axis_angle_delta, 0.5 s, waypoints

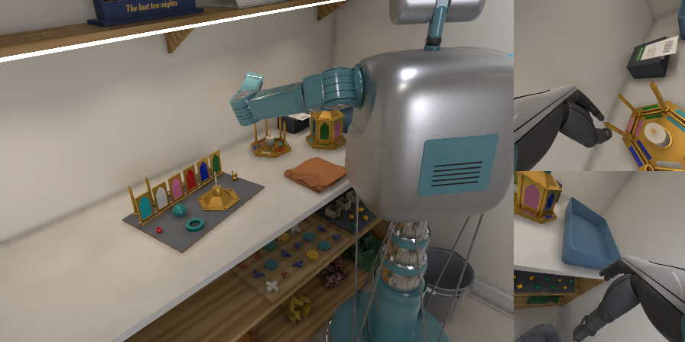R 399 -253 142, 0 0 -100, 100 0 0, 96, tips 15 -12 123, 21 106 124, 4 106 125. L 611 439 145, 4 1 -100, -99 -13 -4, 9, tips 15 -30 124, 15 -64 125, 6 -44 74. Base. Camera -878 512 733, 87 -4 -50, -8 -100 -6

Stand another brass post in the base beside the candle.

left position: -4.7 4.5 4.7; rotation: -0.06 -0.03 1.00 5.0; gripper: 1.0; thumb: 0.0 0.0 0.0; index: 0.0 0.0 0.0; middle: 0.0 0.0 0.0
base: 0.0 0.0 0.0
